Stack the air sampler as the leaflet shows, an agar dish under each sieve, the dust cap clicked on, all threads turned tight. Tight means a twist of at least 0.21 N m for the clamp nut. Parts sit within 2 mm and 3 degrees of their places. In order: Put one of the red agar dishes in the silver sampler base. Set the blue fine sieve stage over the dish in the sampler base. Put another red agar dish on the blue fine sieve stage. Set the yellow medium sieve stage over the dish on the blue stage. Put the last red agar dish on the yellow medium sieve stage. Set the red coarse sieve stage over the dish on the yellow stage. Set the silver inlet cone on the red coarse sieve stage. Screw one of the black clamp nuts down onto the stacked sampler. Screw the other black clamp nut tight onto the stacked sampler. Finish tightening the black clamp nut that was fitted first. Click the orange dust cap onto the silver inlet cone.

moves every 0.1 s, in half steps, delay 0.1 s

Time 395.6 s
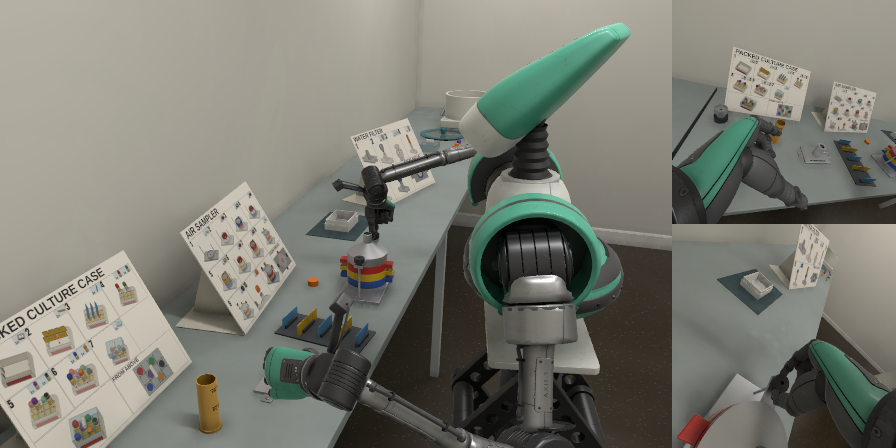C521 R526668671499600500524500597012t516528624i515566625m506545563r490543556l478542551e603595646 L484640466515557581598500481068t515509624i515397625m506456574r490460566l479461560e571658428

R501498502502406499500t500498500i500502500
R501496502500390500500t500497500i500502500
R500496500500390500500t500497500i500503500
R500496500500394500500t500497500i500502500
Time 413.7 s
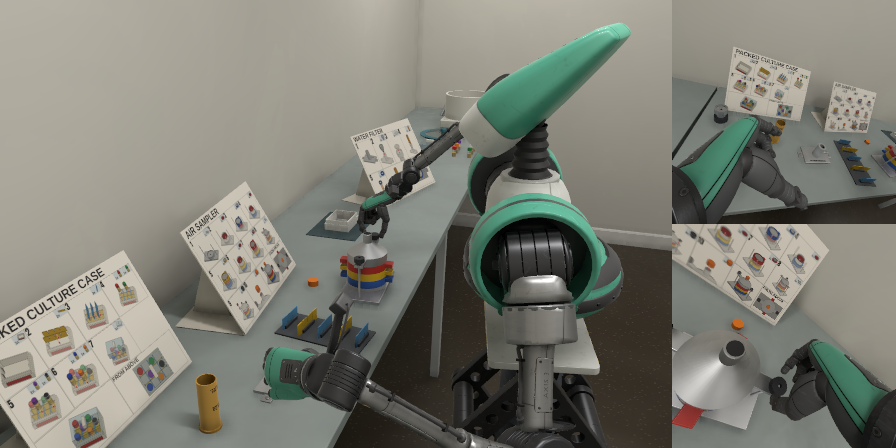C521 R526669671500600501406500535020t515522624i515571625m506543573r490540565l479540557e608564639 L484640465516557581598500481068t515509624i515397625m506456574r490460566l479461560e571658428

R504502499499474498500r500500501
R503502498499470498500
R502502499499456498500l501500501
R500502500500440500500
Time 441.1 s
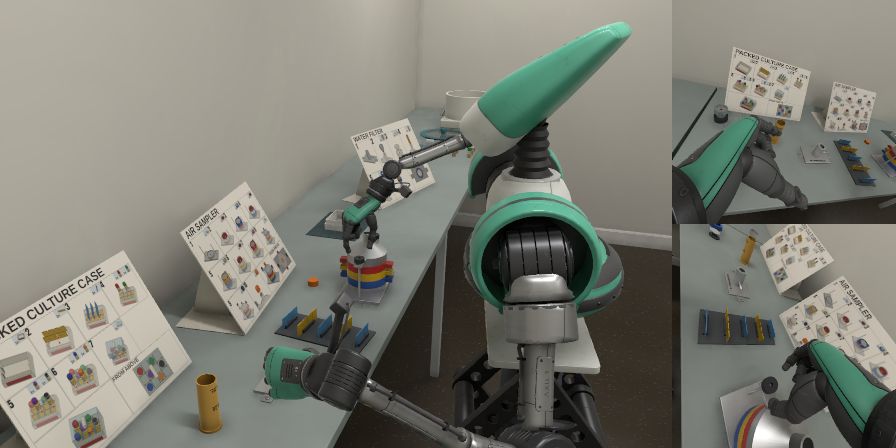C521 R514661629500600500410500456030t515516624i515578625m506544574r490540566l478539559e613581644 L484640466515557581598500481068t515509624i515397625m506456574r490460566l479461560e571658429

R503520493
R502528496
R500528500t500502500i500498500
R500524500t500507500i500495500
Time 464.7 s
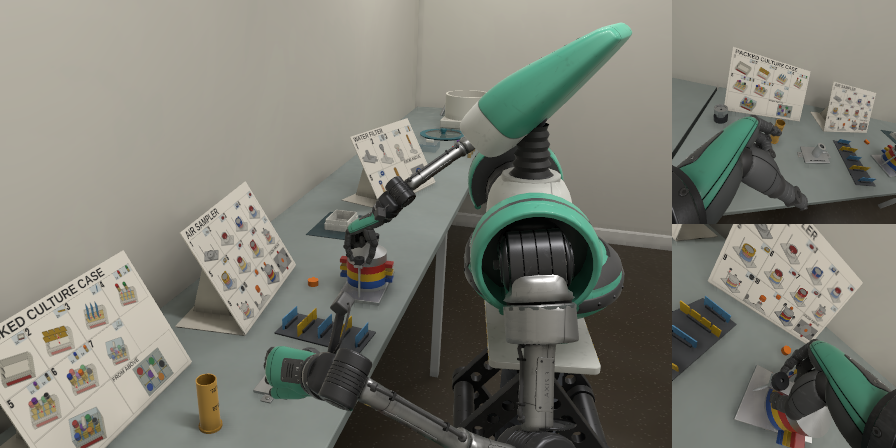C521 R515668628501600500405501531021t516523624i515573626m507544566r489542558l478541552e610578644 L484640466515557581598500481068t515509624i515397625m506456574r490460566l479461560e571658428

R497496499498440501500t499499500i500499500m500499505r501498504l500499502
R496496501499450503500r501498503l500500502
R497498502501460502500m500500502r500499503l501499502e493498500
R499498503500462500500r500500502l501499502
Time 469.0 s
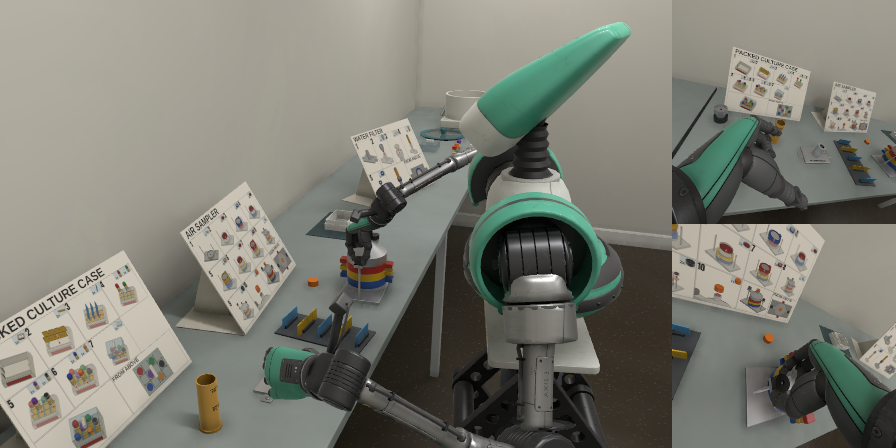C521 R515668628500600501420500561014t516527624i517567625m506545563r490541556l478541551e608584645 L484640466516557581598500481068t515509624i515397625m506456574r490460566l479461560e571658429

R500496500498454501500t499494501i499506500m500499506r500499506l500498505
Ri498506500m500500506r500500505l500499504
Ri499502500m500500506r500500503l500500503
R500500500m500500505r500500502
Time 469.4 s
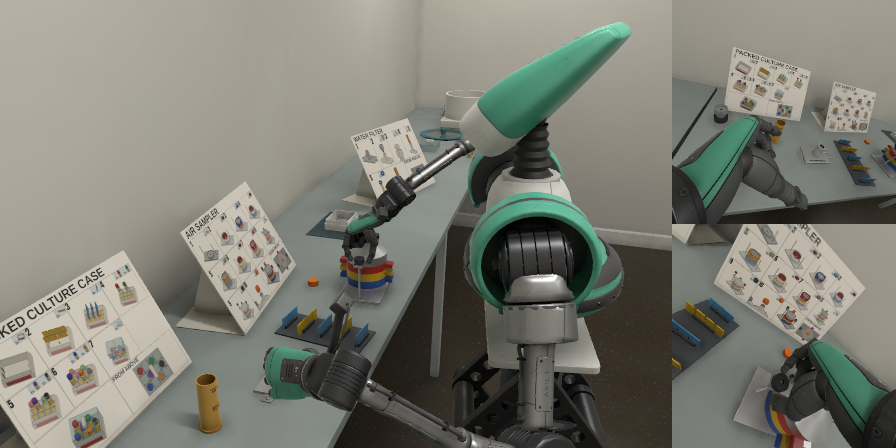C521 R515668628500600500406500534023t515521624i516574626m506544568r490540561l478539555e610579644 L484640466515557581598500481068t515509624i515397625m506456574r490460566l479461560e571658429

Ri500499500r500500502l500500502
Rm500500502r500500502
R499500498t500505500i500495500r500500503l501499503
R498500497
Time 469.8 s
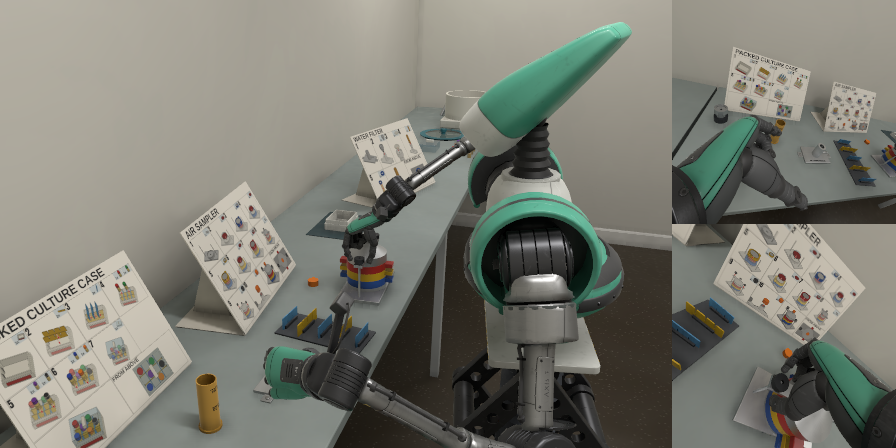C521 R515668628500600500406500534023t515521624i515574625m506544574r490540564l478539557e610579644 L484640466515557581598500481068t515509624i515397625m506456574r490460566l479461560e571658429

R498500497t500505500i500495500
Rt500504500i500495500
Rt500504499i500496499
R500498500500502500500t501517495i502483495m500500498r500500498l500501499
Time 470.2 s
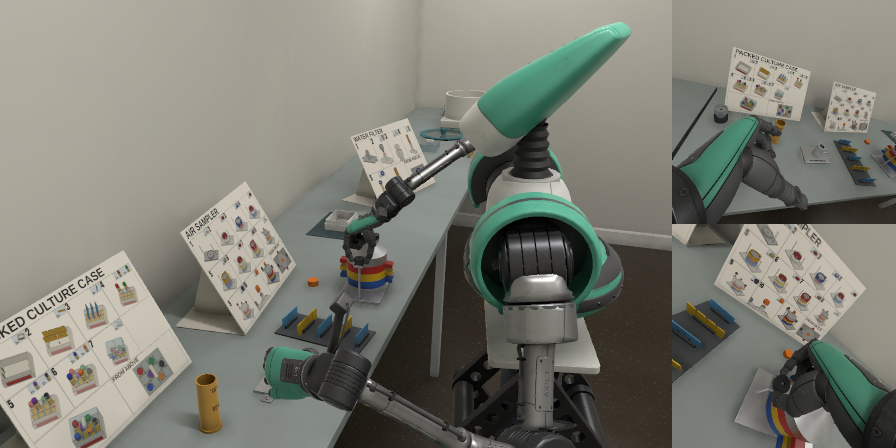C521 R514668627500600500406500534014t515527624i515567626m506544574r490540566l479539559e610580644 L484640466515557581598500481068t515509624i515397625m506456574r490460566l479461560e571658429

R500500500500526500500t503528489i505471488m500500497r500500497l501500497
R500500500500568500500t504534485i506466484m500500497r500500497l501500497
R498500501500600500500m500500497r500500497l501500497
R498502504502612499500t506532486i506468485m500500497r500500497
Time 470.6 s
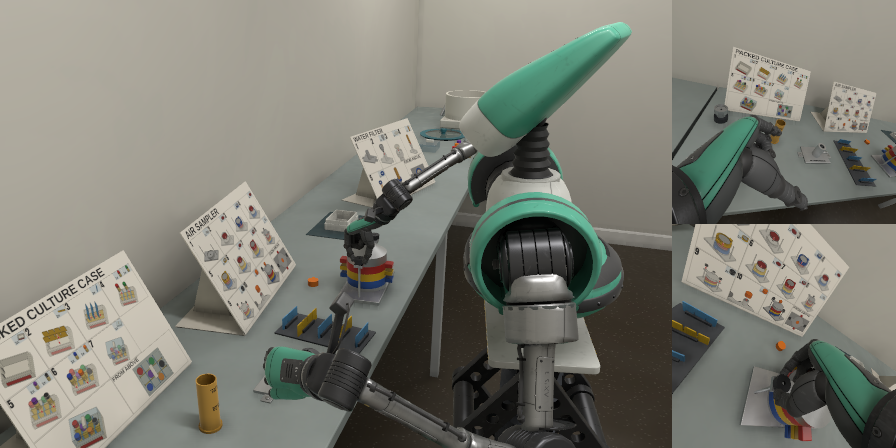C521 R514668627500600499422500562009t512531623i515565625m507544571r490540563l479539556e608585645 L484640465515557581598500481068t515509624i515397625m506456574r490460566l479461560e571658429

R499502503502588499500t509529488i504472488m500500497r500500497l500500498
R503500501502544499500t511525491i503477491m500500497r500500497l500500498
R503500501502514499500t513521493i500481493m500500497l500501498
Rt514518495i498483494m500500497r500501497l500501498
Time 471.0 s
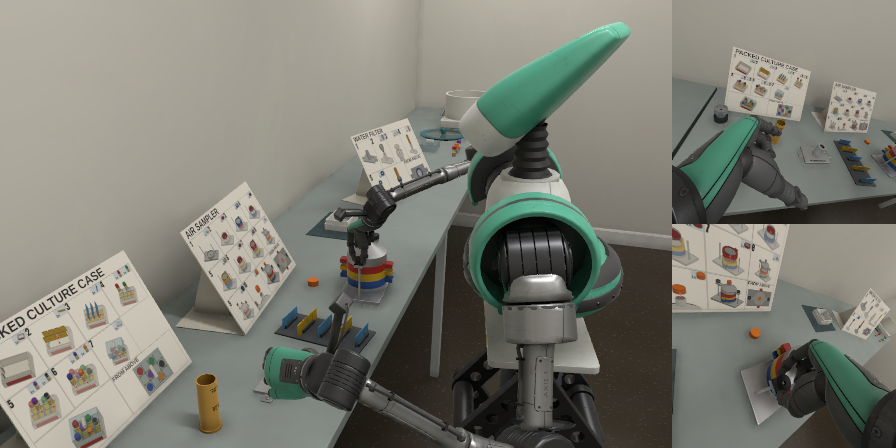C521 R513668628499600500462500592008t508531623i520563625m507544567r490540559l479539554e598605646 L484640466516557581598500481068t515509624i515397625m506456574r490460566l479461560e571658429

Rt514516495i498485495m500500497
Rt506509498i501492498m500500499r500500499
Rt497501500i502499500m500500502r500499501l500499501
Rt496500500i502500500
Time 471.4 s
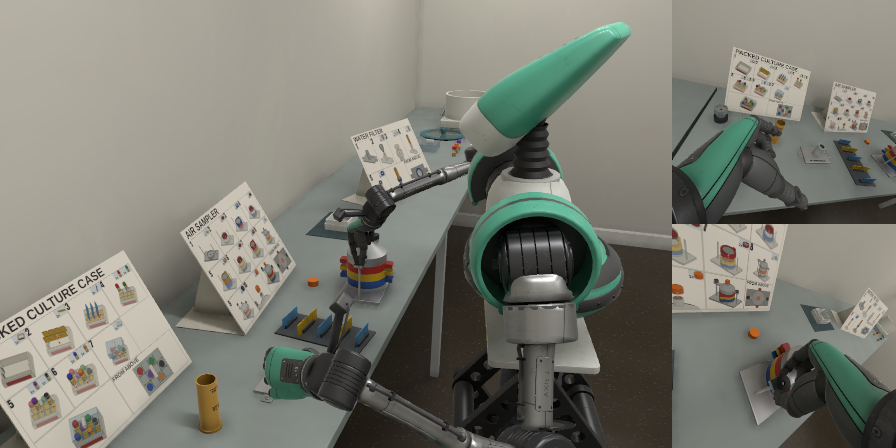C521 R513668628500600500462500593011t512529624i517565625m507544565r490540558l479540552e598606646 L484640466515557581598500481068t515509624i515397625m506456574r490460566l479461560e571658429

Rt496499499i501500499r500500501l500500501
Rt498499499i501501499
Rt499498499i501501500
Rt503491501i500508501m500500503r500500502l500500502
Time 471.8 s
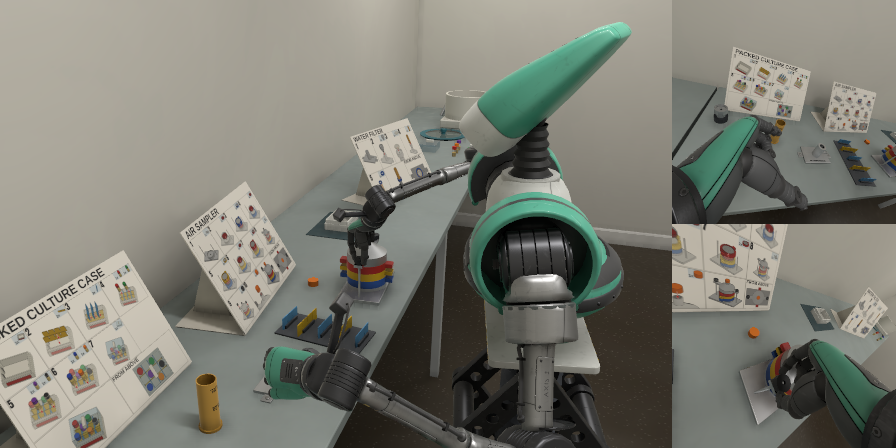C521 R513668628500600500462500593013t508528623i519567625m507544566r491540559l478540553e598606646 L484640466515557581598500481068t515509624i515397625m506456574r490460566l479461560e571658429

Rt505492501i498509501m500499505r500500504
Rt505494501i497506500m500500506r500499503
Ri497500500r500500502l500500502
Rt502499501m500500503r500500502
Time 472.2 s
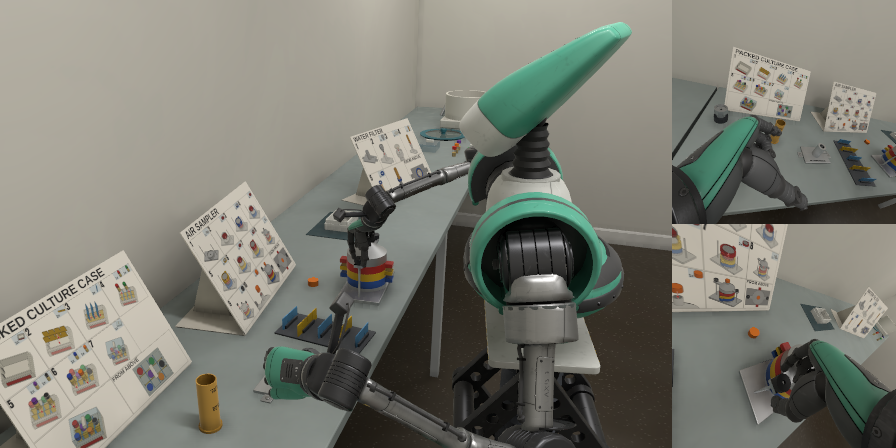C521 R513668628500600500462500593025t513520624i516575625m507544573r491540562l478539555e598606646 L484640466515557581598500481068t515509624i515397625m506456574r490460566l479461560e571658429

hold
R501496502t501500500r500500502l501500502
R500490500r500500502
R500482500
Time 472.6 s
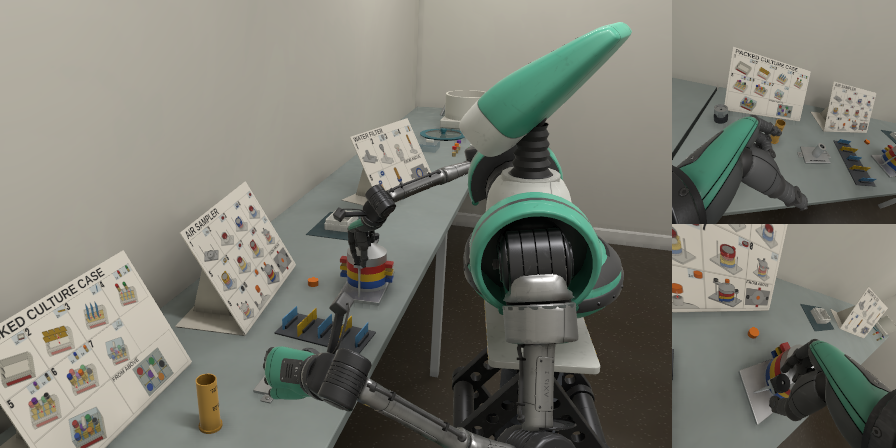C521 R513667628500600500462500593024t514519625i515574626m507543574r491540564l479539558e598606646 L484640466515557581598500481068t515509624i515397625m506456574r490460566l479461560e571658429

R500470500l500500502
R500456500
R499444498
R501452497
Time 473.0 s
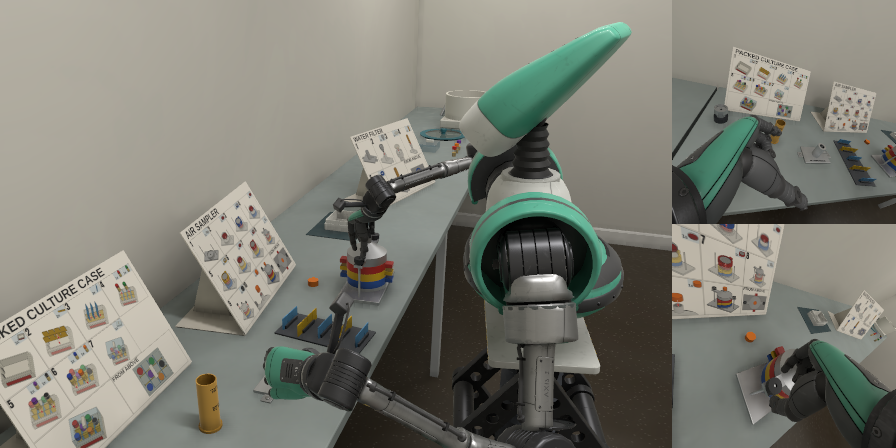C521 R513660628500600500462500593024t515519624i515574626m507543574r491540565l479539560e598604646 L484640466515557581598500481068t515509624i515397625m506456574r490460566l479461560e571658429

R500476500
hold
R500500500
hold
Rt500499500i500502500m500500501
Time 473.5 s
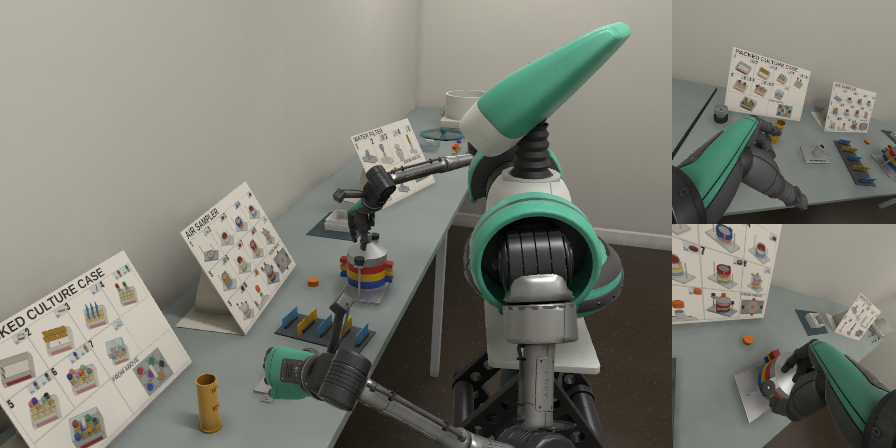C521 R513655628500600500462500593024t515519624i515574626m507543574r491540565l479539560e599602646 L484640466515557581598500481068t515509624i515397625m506456574r490460566l479461560e571658429

Rt500493501i501510501m499501511
Rt500482501i504520501m498514534
Rt501474499i507526499m499537546
Rt501476498i506517499m501557536
Ri505511498m502546516
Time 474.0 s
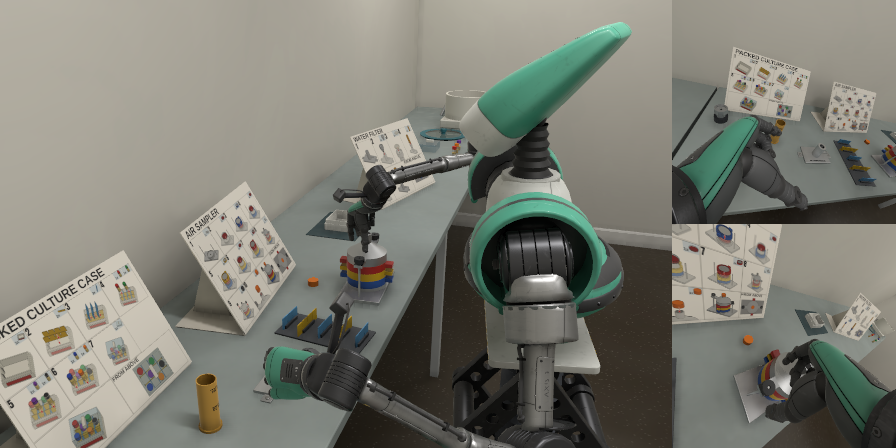C521 R513655628500600500462500593059t515502625i519595627m505557610r491540565l479539560e599602646 L484640466515557581598500481068t515509624i515397625m506456574r490460566l479461560e571658429

Rm501527502
Ri501503499
Rm500504499
hold
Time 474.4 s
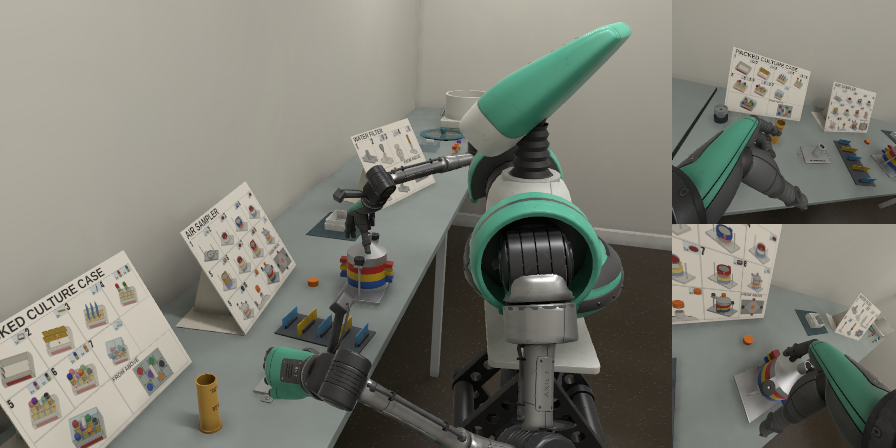C521 R513655628500600500462500593096t515488623i524606624m506605626r491540565l479539560e599602646 L484640466515557581598500481068t515509624i515397625m506456574r490460566l479461560e571658429

hold
R483512514500494500500t500508502i500497501m500497500
R465528531500486500500t500514502i500491501m500491500
R453540541500482500500t500515501i500489501m500488500
R446546546498480501500t499511500i500488500m500488500
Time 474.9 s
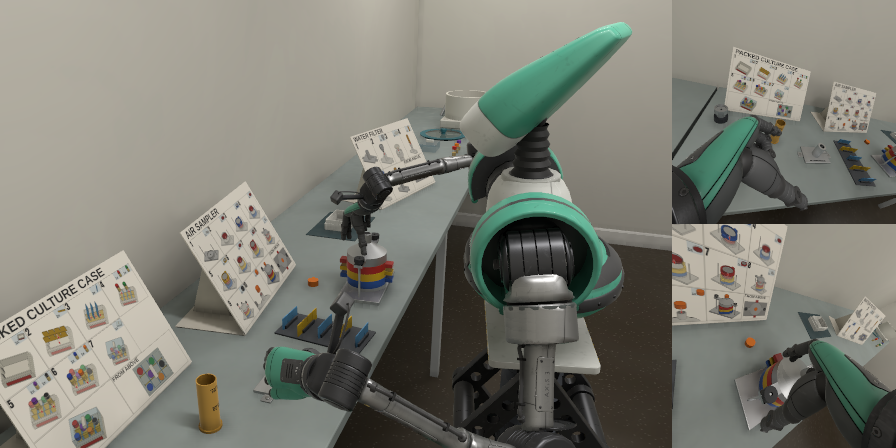C521 R509659632500600500457500590086t516498625i524598626m506600625r491540565l479539560e597605646 L484640465515557581598500481068t515509624i515397625m506456574r490460566l479461560e571658429

R444550550498478501500t499509500i500489500m500488500
R444550550500478500500t500511500i500489500m500488500e481522496
R445550547501480502500t500512500i500489500m500488500e477528494
R445550547501480502500t500509500i500489500m500489500
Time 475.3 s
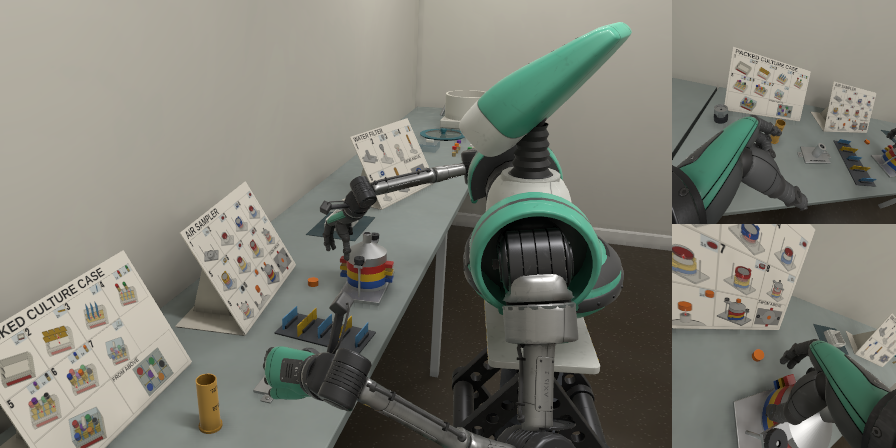C521 R497670642501600500443501582057t515512625i524584626m506584625r491540565l479539560e593611645 L484640466515557581598500481068t515509624i515397625m506456574r490460566l479461560e571658428

R446556546499480503500t500508499i500496500m500495499l500500499
R450556544499480503500t500498500i500499500m500498500l500499500
R463550535501484502500t500501500i500497500m500498500
R475542524501490502500t501516497i499489498m500491498r499501499l500500499
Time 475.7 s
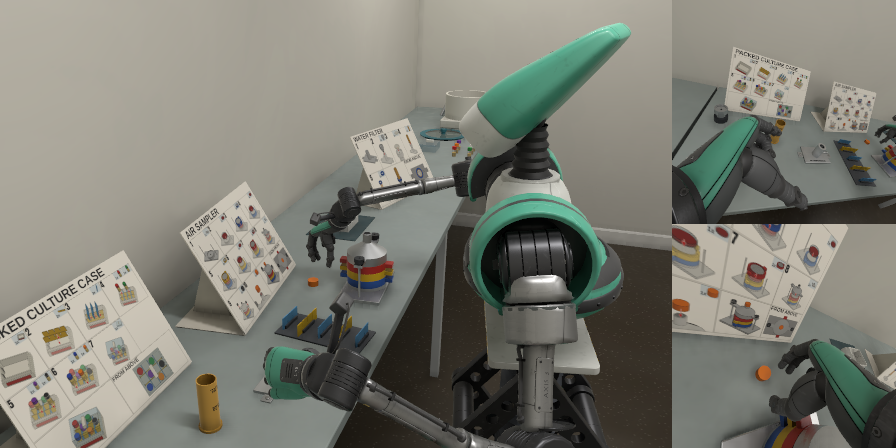C521 R487680650501600499433501574043t515519624i524577626m506577625r491540565l479539559e588617643 L484640466515557581598500481068t515509624i515397625m506456574r490460566l479461560e571658428

R485528513t500501500i500498500m500498500r499500501l500501500
R493516504501498502500r500500501
R498506501
Rt500497500
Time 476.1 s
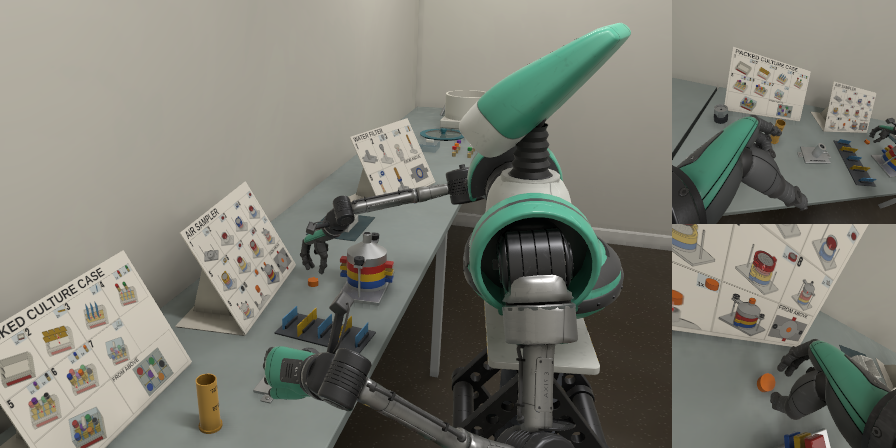C521 R483687654500600500429500571036t515522624i523573625m506573625r490540566l478539559e585621641 L484640466515557581598500481068t515509624i515397625m506456574r490460566l479461560e571658428

Rm500501500
hold
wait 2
R494510499
R489520498
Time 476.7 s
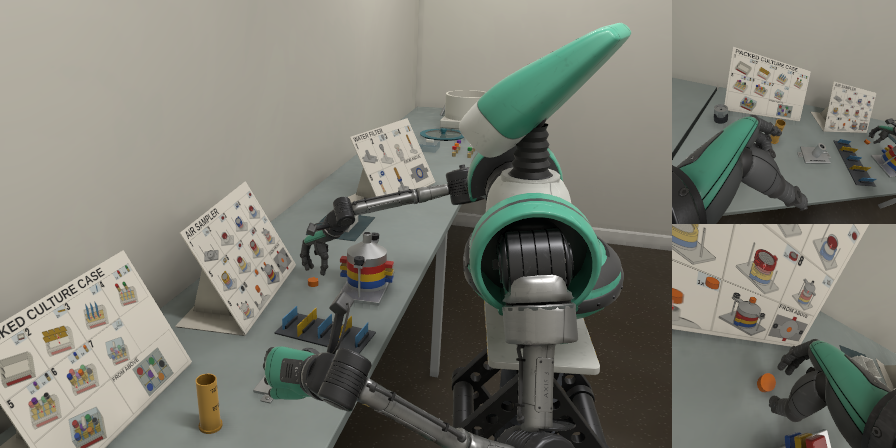C521 R483688654500600500429500571041t515519624i524574626m506575625r490540566l478540560e585621641 L484640466515557581598500481068t515509624i515397625m506456574r490460566l479461560e571658428

R488532496
R492536498
R497532499
R499522498
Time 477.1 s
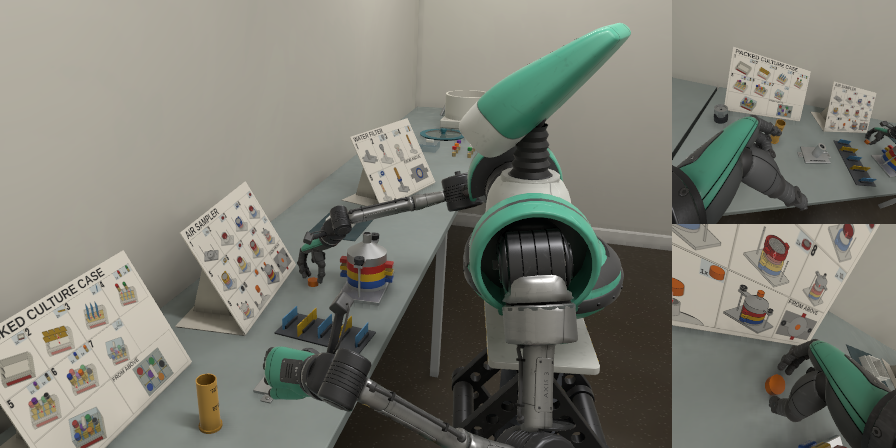C521 R481695653500600500429500571041t515519624i524574626m506575625r490540566l478540560e582625639 L484640466515557581598500481068t515509624i515397625m506456574r490460566l479461560e571658428

hold
R502504499
hold
Rt500505500i500494500m500495500
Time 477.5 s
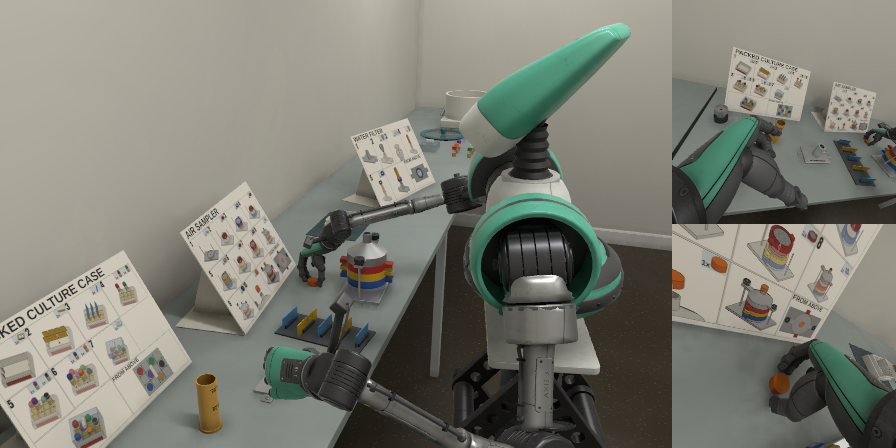C521 R481696653500600500429500571041t515519624i524574626m506575625r490540566l478540560e582626639 L484640466515557581598500481068t515509624i515397625m506456574r490460566l479461560e571658428

hold
Rt500505500i500494500m500495500
Rt500504500i500494500m500495500
Rt500504500i500494500m500495500
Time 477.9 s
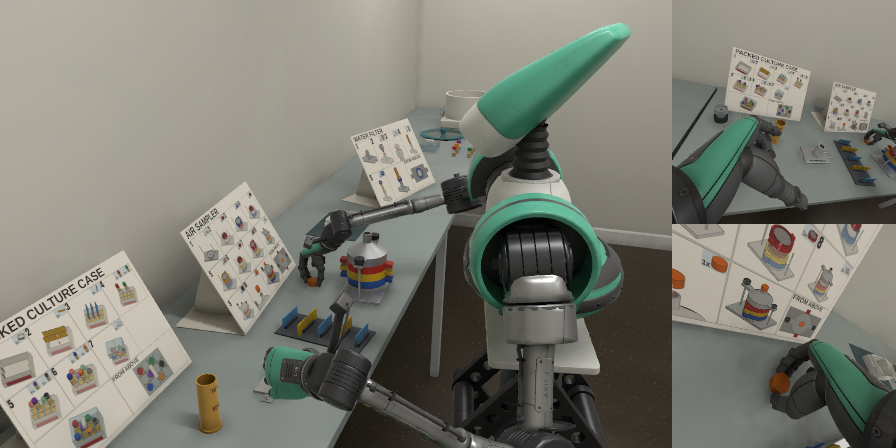C521 R481696653500600500429500571029t515524624i524568626m506569625r490540566l478540560e582626639 L484640466515557581598500481068t515509624i515397625m506456574r490460566l479461560e571658428

Rt500501500m500495500
Rt500499500i500499499m500495500
Rt501508498i499495498m500497499
Rt502523494i498489497m500493497r500500498l501500498
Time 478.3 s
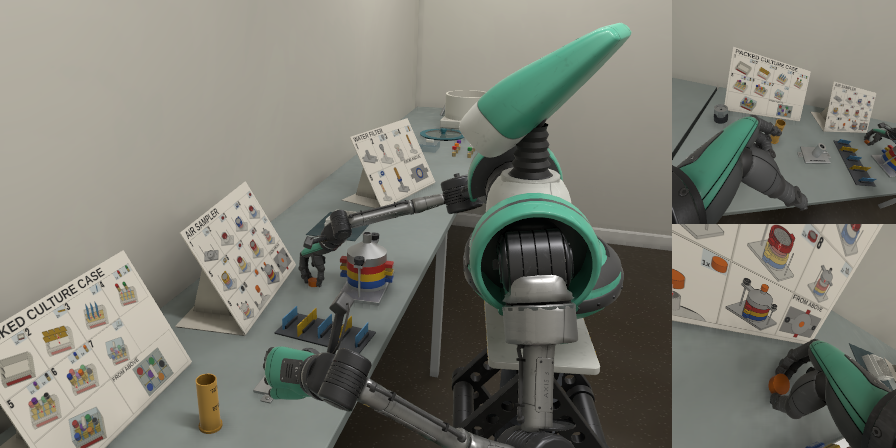C521 R481696653500600500429500571026t515524625i524564625m506564626r490540566l478540560e582626639 L484640466515557581598500481068t515509624i515397625m506456574r490460566l479461560e571658428

Rt503533488i498484495m499488494r500500497
Rt503531489r500500497l501500497
Ri497483494m500486494r500500497
Ri497483494r500500497l500500498
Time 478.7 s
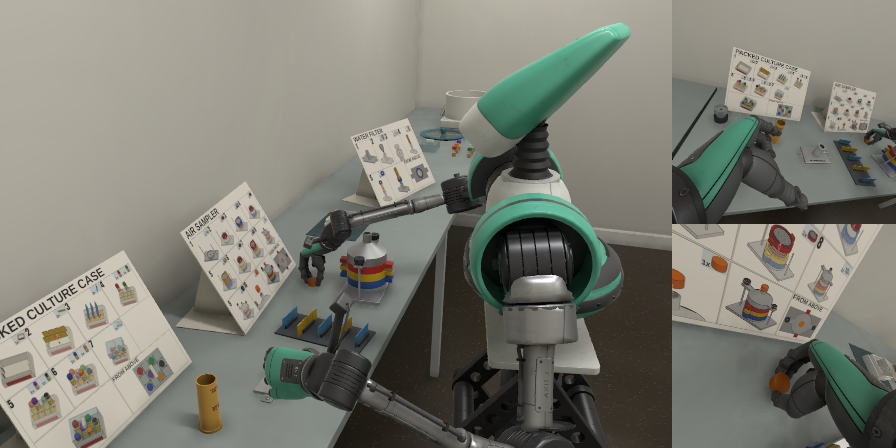C521 R481696653500600500429500571022t515527624i525564626m505564625r490540563l479540557e582626639 L484640466515557581598500481068t515509624i515397625m506456574r490460566l479461560e571658428

Rr500500497l500500498
hold
R500482500r500500497l500501498
R502452499
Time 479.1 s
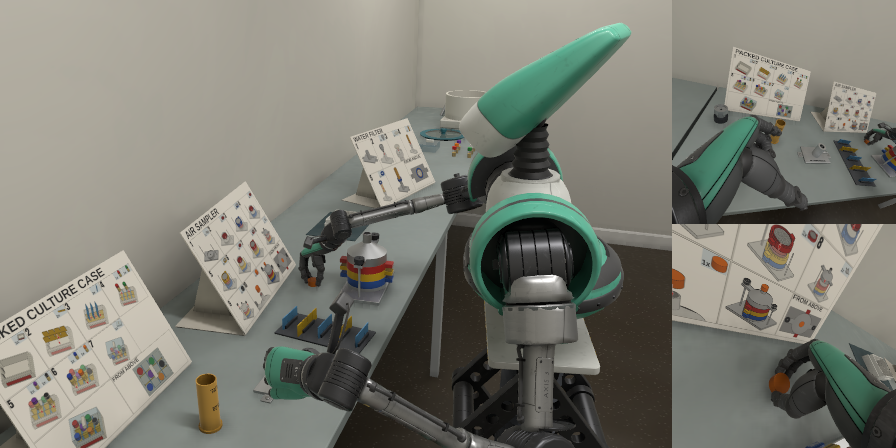C521 R481696653500600500429500571022t515527624i525564626m507564625r491540560l479540555e582626639 L484640466515557581598500481068t515509624i515397625m506456574r490460566l479461560e571658428

R507424500r500501498l500501498
R513406498
R522398497t504532488i497483494r499501499l500501498
R531398496t505535485i496481493m498484492r499501499e535438523
